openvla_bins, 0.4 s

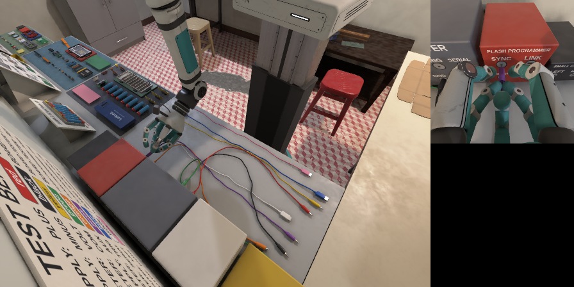R -212 15 706, -56 83 2, -16 -13 98, 23, tips 0 -29 146, 28 -9 147, 5 7 146, 12 -17 93, -8 -3 147. Base. Camera 669, -3 -60 -80

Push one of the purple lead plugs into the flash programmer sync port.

126 130 127 128 126 125 34 128 128 128 128 128 128 128 128 128 128 128 128 128 128 128 128 128 128
